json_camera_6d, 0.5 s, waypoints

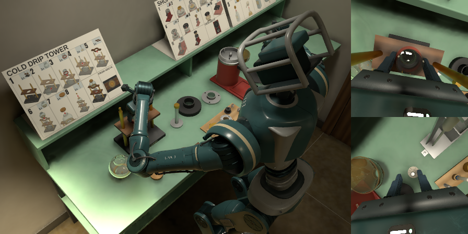R 517 -383 1883, -10 34 93, 97 -18 17, 40. L -171 -11 1475, -23 46 86, 72 -51 47, 69. Base. Camera 1244, 0 -68 -74
{"right": {"position": [0.517, -0.383, 1.883], "rotation": [-0.230, -0.922, 0.312, 0.968, -0.183, 0.173], "gripper": 0.040}, "left": {"position": [-0.171, -0.011, 1.475], "rotation": [-0.655, -0.725, 0.213, 0.720, -0.512, 0.468], "gripper": 0.069}, "base": [0.000, 0.000, 0.000]}

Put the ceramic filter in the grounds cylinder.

{"right": {"position": [0.525, -0.363, 1.906], "rotation": [-0.230, -0.922, 0.312, 0.968, -0.183, 0.173], "gripper": 0.030}, "left": {"position": [-0.162, -0.031, 1.437], "rotation": [-0.655, -0.725, 0.214, 0.720, -0.513, 0.467], "gripper": 0.069}, "base": [0.000, 0.000, 0.000]}
